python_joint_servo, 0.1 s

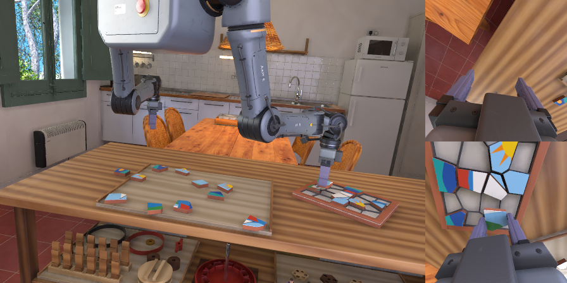R joints 12 3 6 80 33 -93 35, 480 -352 70, -1 0 -100, -97 -26 0, 47. L joints 5 4 35 97 3 -104 -72, 389 495 133, 0 0 -100, -57 -82 0, 94. Torso joints 595. Base. Camera -558 -682 423, 75 62 -23, 65 -76 7
right.servo_j([0.206, 0.055, 0.110, 1.405, 0.579, -1.632, 0.610])
right.gripper.move(0.047)
left.servo_j([0.093, 0.074, 0.603, 1.696, 0.044, -1.816, -1.251])
left.gripper.move(0.094)
torso.move(0.595)
base.move(0.000, 0.000, 0.000)

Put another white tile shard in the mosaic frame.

right.servo_j([0.253, 0.051, 0.129, 1.336, 0.638, -1.599, 0.693])
right.gripper.move(0.043)
